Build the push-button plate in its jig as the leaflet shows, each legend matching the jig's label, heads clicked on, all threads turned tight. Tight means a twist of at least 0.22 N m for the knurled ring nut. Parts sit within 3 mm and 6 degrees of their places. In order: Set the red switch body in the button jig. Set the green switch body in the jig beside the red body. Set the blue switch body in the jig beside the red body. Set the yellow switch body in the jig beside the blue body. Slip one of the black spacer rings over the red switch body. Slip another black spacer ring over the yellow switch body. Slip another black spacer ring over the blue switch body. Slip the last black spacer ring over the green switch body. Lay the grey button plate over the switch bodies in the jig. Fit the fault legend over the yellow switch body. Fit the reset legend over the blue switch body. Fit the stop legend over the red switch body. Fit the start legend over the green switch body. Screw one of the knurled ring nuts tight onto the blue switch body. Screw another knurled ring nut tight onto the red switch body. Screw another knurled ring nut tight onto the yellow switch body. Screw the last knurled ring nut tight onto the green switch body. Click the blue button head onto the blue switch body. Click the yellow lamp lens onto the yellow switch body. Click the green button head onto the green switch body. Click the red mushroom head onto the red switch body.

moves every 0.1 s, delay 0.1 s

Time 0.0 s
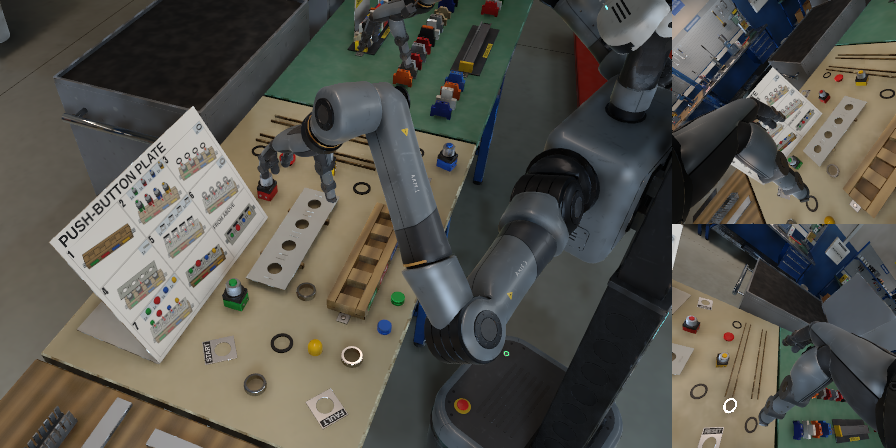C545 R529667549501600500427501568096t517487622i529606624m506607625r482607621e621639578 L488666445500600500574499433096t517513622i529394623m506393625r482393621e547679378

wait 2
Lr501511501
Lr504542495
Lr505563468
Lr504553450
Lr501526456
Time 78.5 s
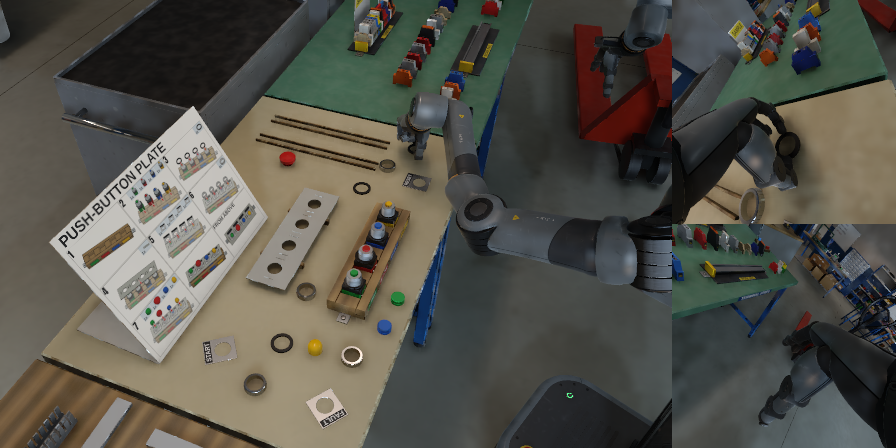C545 R669706586500600500513500599096t517487622i529606623m506607625r482607621e749644531 L550742560501600500520499402022t517480608i526429610m506455564r487459557e570697449

L494477484500496500500
L489477468500493500500e479499469
L485482455500491500500
L482486447500490499500
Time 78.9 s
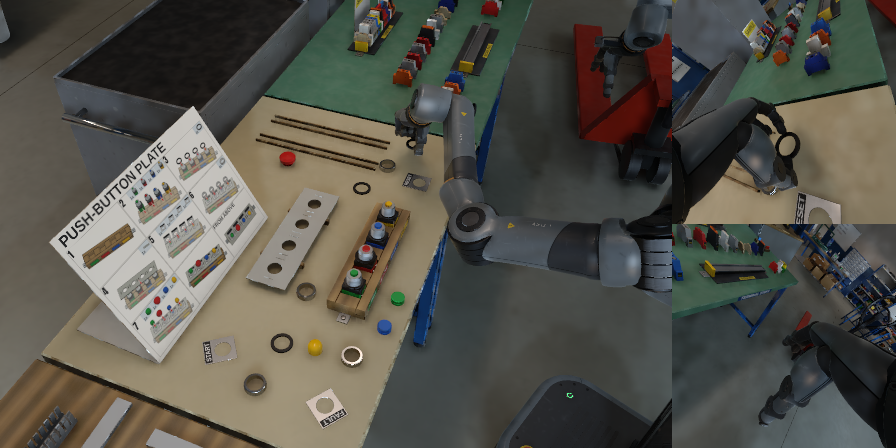C545 R669707586500600499513501599096t517487622i529606623m506607625r482607621e749644531 L547732551500600500527500404021t516480608i526429610m506455564r486458556e565695441

L481490444499489499500
L480490444499489499500
L480491443499489499500
L481491443499489499500
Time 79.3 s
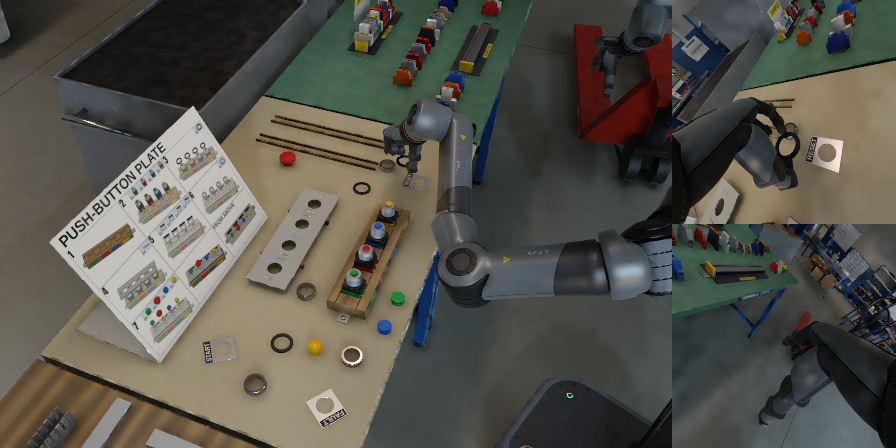C545 R669706586500600500513500599096t517487622i529606623m506607625r482607621e749644531 L539727527500600500542500409021t516480608i526429610m506455564r486458556e558698420

L481491443499489500500e496494450
L481491444499489500500e499491450
L483493449499490499500e502491456
L485496456499491499500e504492462
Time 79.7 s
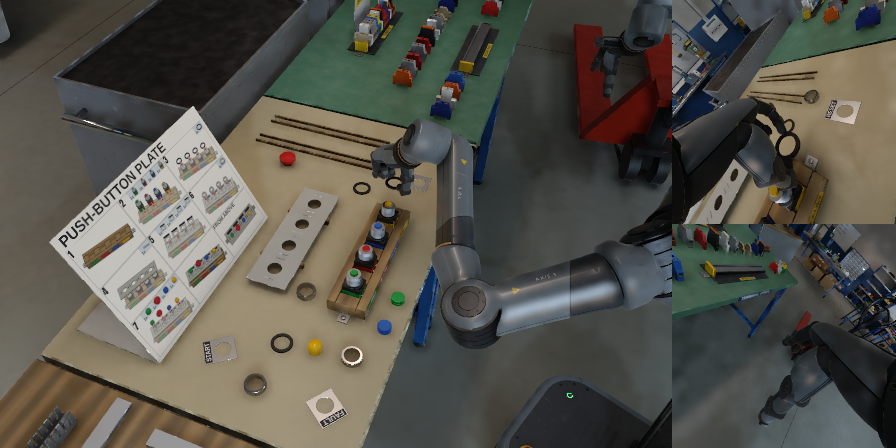C545 R669706585500600500513500599096t517487622i529606623m506607625r482607621e749644531 L531722503500600500556500417021t516480608i526429610m506455564r486458556e556696398

L489501470499494499500
L494504483
L497505493500499500500
hold
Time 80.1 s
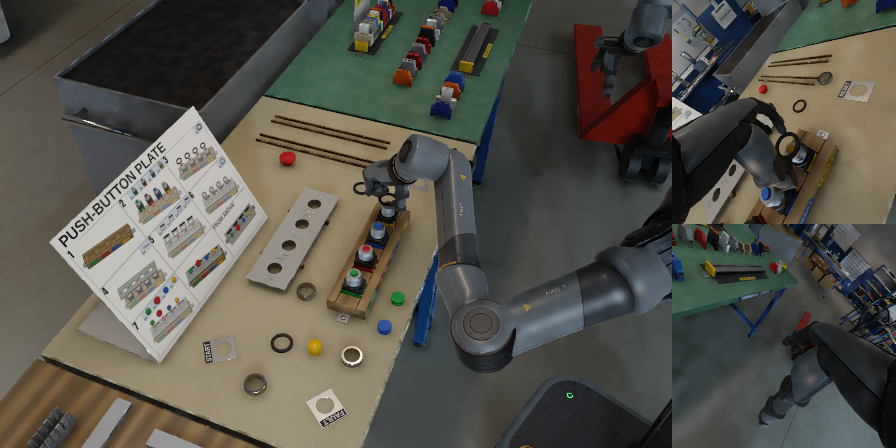C545 R669706585500600500513500599096t517487622i529606623m506607625r482607621e749644531 L527723492501600500562499422021t516480608i526429610m506455564r486458556e558694386

L500501500
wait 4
L500501500
L501504499
L501505499
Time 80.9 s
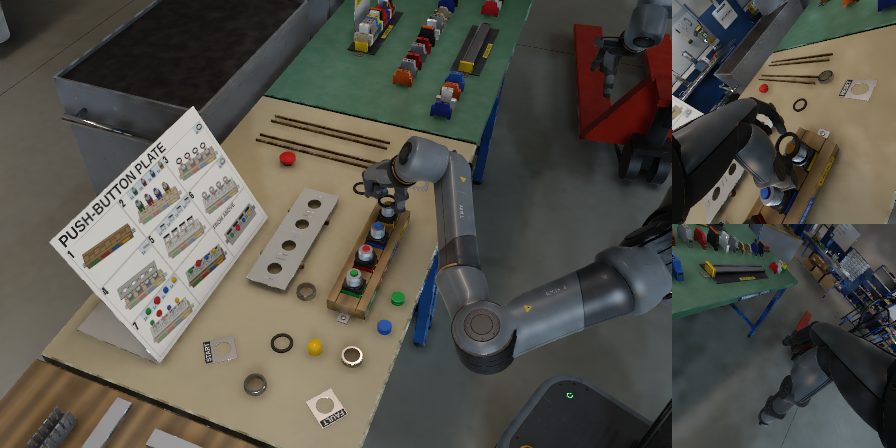C545 R669706585500600500513500599096t517487622i529606623m506607625r482607621e749644531 L527723492501600500562499422021t516480608i526429610m506455564r486458556e558694385

L501505499
L500504500
L500503500
L500503500
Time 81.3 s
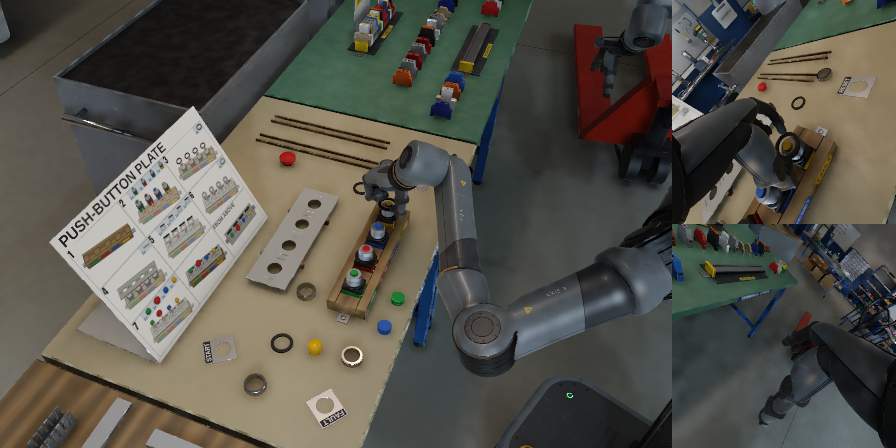C545 R669706585500600500513500599096t517487622i529606623m506607625r482607621e749644531 L527726491501600500562500422021t516480608i526429610m506455564r486458556e558695385

L500503499
L499503499t502495498i499506497
L499503499
L499505499
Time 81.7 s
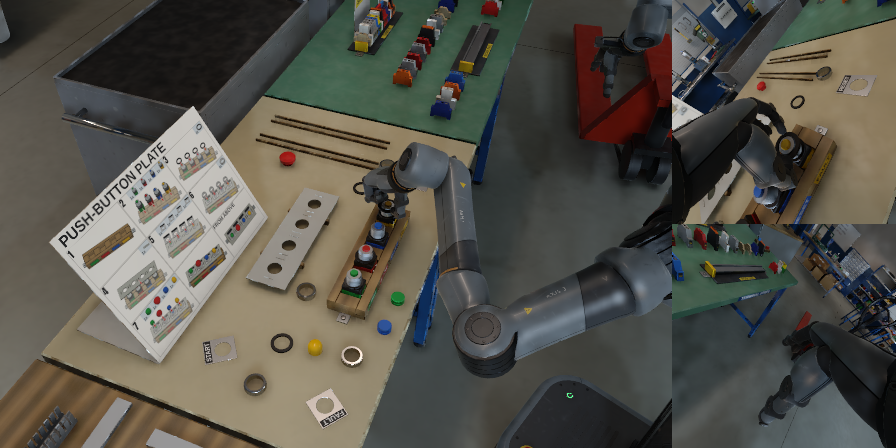C545 R669706585500600500513500599096t517487622i529606623m506607625r482607621e749644531 L527727491501600500562500422022t517480608i526429610m506455564r486458556e559696385

L500506500
L500506500
L500505500
L500505501
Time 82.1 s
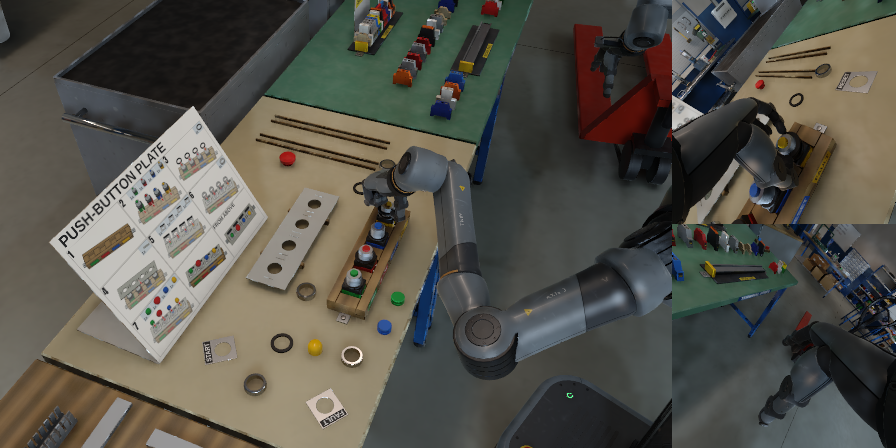C545 R669706585500600500513500599096t517487622i529606623m506607625r482607621e749644531 L527729491501600500562499422022t517480608i526429609m506455564r486458556e559697384

L501505501
L500505500
L500504500
hold
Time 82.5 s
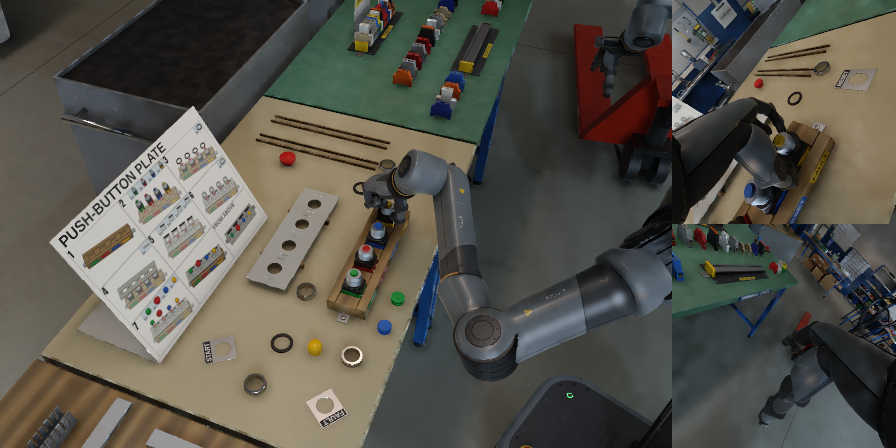C545 R669706585500600500513500599096t517487622i529606623m506607625r482607621e749644531 L527731491500600500562500422022t517480608i526429609m506455564r486458556e559697384

hold
Lt501496499i500505499
L500502500t500499500i500502500
L500501500t500501500i500499500
L500500500
L500498500t500502500i500497500
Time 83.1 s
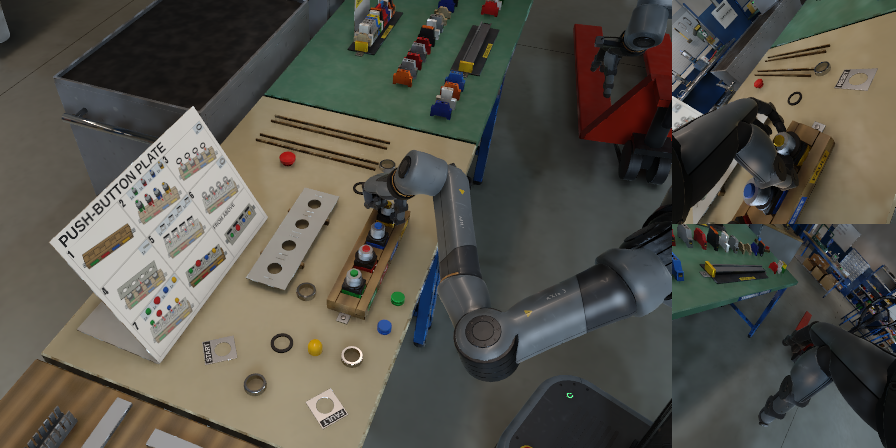C545 R669706585500600500513500599096t517487622i529606623m506607625r482607621e749644531 L527731491500600500562500422022t517480608i526429609m506455564r486458556e559697384

L500495500t500503500i500497500
L500487500t500505500i500495500m500501504r500501503
L499480502m500501507r500501505
L495473513t500502500i500497500m500502507r500501505
